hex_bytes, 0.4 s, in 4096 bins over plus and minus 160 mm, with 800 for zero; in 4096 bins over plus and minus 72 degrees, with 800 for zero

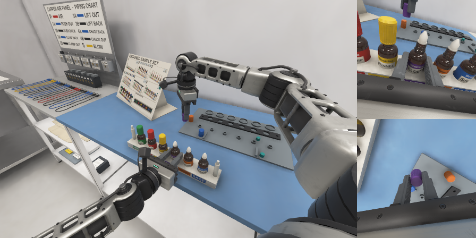R 28 315 511, 0 100 1, -24 -1 97, 22. L -12 376 351, 50 17 85, 86 0 -51, 32. Base. Camera 421, 0 55 84, 100 0 0

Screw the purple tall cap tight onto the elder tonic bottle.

9435F17287FF804369FF9800800800800800800FE6800800800
